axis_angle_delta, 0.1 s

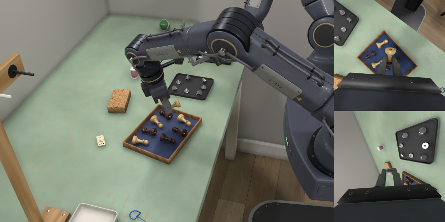R 476 -250 949, 81 -9 -58, -54 28 -79, 19. L 532 -29 911, -27 -10 -96, -34 94 0, 16. Camera 350 897 1670, 15 -76 -63, -99 -15 -5

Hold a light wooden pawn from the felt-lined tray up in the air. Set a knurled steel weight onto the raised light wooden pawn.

right position: -0.1 1.0 1.6; rotation: -0.67 0.06 0.74 28.9; gripper: 0.0
left position: -0.6 -2.6 1.2; rotation: -0.21 0.44 0.87 9.8; gripper: 0.0
